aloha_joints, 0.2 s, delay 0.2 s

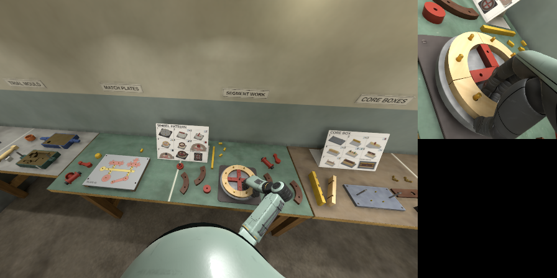R joints 56 11 93 37 -93 -75, 447 -319 54, 4 -3 -100, 92 39 2, 31, tips 19 31 148, 30 81 149, 9 82 149, -14 52 67. Torso joints 763. Base. Head -9 45. Camera 109 -11 896, 70 -11 -71, -15 -99 0
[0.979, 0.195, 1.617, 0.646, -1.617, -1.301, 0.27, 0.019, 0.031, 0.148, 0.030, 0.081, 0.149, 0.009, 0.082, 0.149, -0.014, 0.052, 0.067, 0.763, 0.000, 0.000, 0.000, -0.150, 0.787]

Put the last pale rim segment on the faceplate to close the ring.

[0.978, 0.196, 1.623, 0.641, -1.625, -1.296, 0.28, 0.019, 0.030, 0.148, 0.031, 0.082, 0.150, 0.008, 0.083, 0.149, -0.014, 0.052, 0.067, 0.763, 0.000, 0.000, 0.000, -0.150, 0.787]
